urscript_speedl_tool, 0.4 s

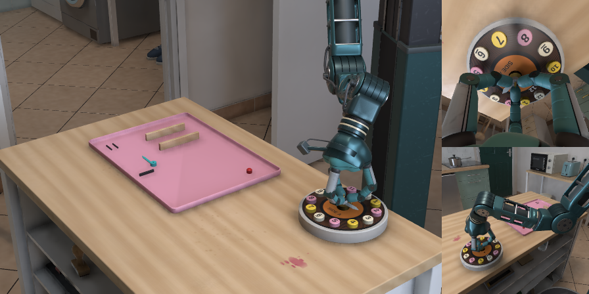R 249 814 1353, 0 100 0, 67 0 74, 10, tips 0 -14 136, 12 7 136, -11 6 136. Base. Camera 860, -1 45 89, 100 2 0

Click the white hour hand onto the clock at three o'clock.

speedl(in_tool([0.001, 0.002, 0.010, 0.00, 0.00, 0.00]), a=5)
rq_move(255)
set_thumb([0.000, 0.000, 0.000])
set_index([0.000, -0.002, -0.003])
set_middle([0.000, 0.000, 0.000])
set_base([0.000, 0.000, 0.000])
